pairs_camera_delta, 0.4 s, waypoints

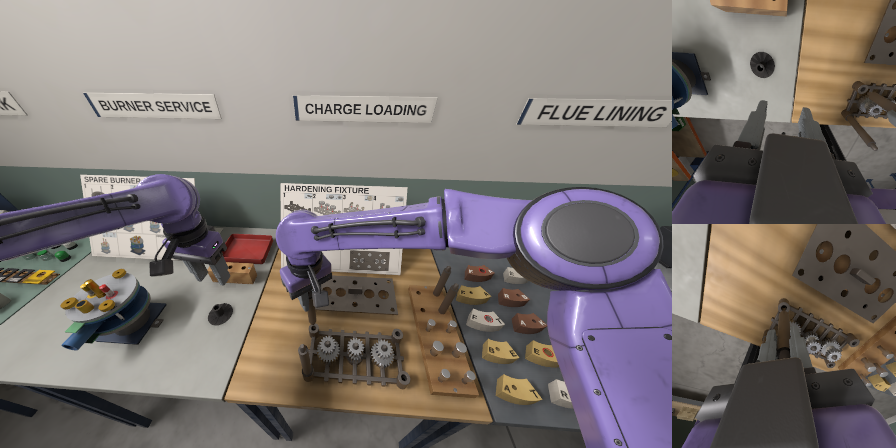R -60 179 522, 0 78 63, 83 -35 44, 19. L -283 118 514, 0 77 63, 98 12 -15, 47. Base. Camera 1483, 0 -78 -63

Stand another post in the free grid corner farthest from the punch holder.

R: position x=+0 y=+11 z=+10 rotation rx=+0.1 ry=+0.0 rz=+0.0 grip=-19 | L: position x=+0 y=+0 z=+0 | base forward=+0 left=+0 turn_left=+0.0
